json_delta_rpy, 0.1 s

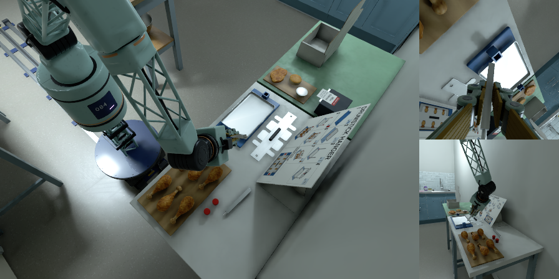R 753 232 145, -4 70 -71, -64 53 56, 13. Base. Camera 982 -157 956, -32 35 -88, 74 67 -1

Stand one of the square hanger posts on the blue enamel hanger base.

{"arm": {"position": {"x": -5.0, "y": 2.9, "z": 1.3}, "rotation": {"roll": 0.3, "pitch": -3.1, "yaw": 2.8}, "grip": 0.00}}
